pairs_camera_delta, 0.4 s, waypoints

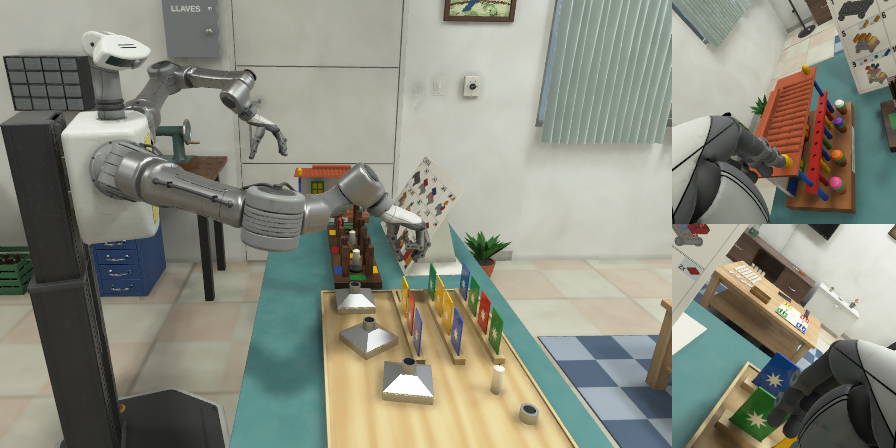R 179 78 1211, 8 93 36, 99 -10 2, 19, tips 16 33 134, 26 68 136, 7 68 135, -11 43 71. L -236 -244 1690, -2 93 36, -82 19 -54, 104, tips 9 10 133, 25 -112 135, 6 -113 135, -11 -113 131. Base. Camera 649, 1 -93 -36

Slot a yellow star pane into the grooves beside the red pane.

R: position x=+79 y=+61 z=-131 rotation rx=+0.4 ry=+0.5 rz=+0.0 thumb thumb_x=+0 thumb_y=+0 thumb_z=+0 index index_x=+0 index_y=+1 index_z=+0 middle middle_x=+0 middle_y=+0 middle_z=+0 ring ring_x=+0 ring_y=+0 ring_z=+0 | L: position x=+0 y=+0 z=+0 | base forward=+0 left=+0 turn_left=+0.0
